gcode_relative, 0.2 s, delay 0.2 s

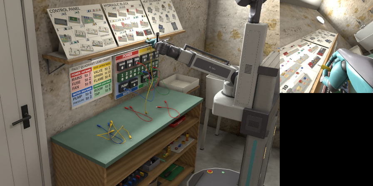R 634 197 584, 100 -7 -6, -7 -100 0, 0, tips 19 35 105, 19 58 104, 7 32 70, -8 29 65, -17 31 57. Base. Camera -425 2015 1027, 48 -79 -37, -85 -53 2

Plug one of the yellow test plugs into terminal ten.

G91 G1 X-0.4 Y-3.9 Z0.6 A-0.1 B-0.1 C-0.1 S0.4
M100 (thumb) 0.0 -3.0 1.2
M100 (index) -1.1 2.7 2.6
M100 (middle) 0.0 0.0 1.1
